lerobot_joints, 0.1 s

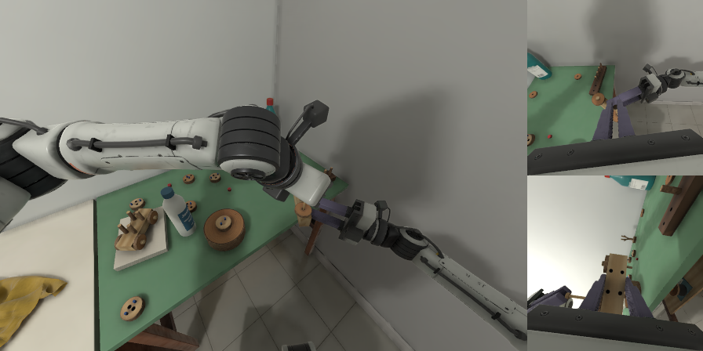R joints -9 49 -14 107 -36 35 -13, 458 -158 846, 55 84 0, 0 -1 -100, 43. L joints 92 12 -82 114 62 -73 -124, 417 -137 958, 42 -49 -76, -77 -64 0, 10. Torso joints 282. Base. Head -6 43. Camera 153 -8 1257, 73 -7 -68, -10 -100 0
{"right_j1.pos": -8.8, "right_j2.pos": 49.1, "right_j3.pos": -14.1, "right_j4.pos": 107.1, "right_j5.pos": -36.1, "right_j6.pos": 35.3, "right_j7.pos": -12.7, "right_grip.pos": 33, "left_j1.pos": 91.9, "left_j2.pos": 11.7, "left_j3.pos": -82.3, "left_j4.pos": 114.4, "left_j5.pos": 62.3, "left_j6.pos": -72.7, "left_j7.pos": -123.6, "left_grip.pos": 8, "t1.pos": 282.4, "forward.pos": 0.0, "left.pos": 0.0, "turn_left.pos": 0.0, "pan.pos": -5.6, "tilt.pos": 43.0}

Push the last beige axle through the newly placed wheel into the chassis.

{"right_j1.pos": -8.8, "right_j2.pos": 49.0, "right_j3.pos": -14.0, "right_j4.pos": 107.1, "right_j5.pos": -36.1, "right_j6.pos": 35.3, "right_j7.pos": -12.7, "right_grip.pos": 26, "left_j1.pos": 91.4, "left_j2.pos": 11.8, "left_j3.pos": -82.7, "left_j4.pos": 114.6, "left_j5.pos": 61.5, "left_j6.pos": -72.4, "left_j7.pos": -123.4, "left_grip.pos": 0, "t1.pos": 282.4, "forward.pos": 0.0, "left.pos": 0.0, "turn_left.pos": 0.0, "pan.pos": -5.7, "tilt.pos": 43.0}
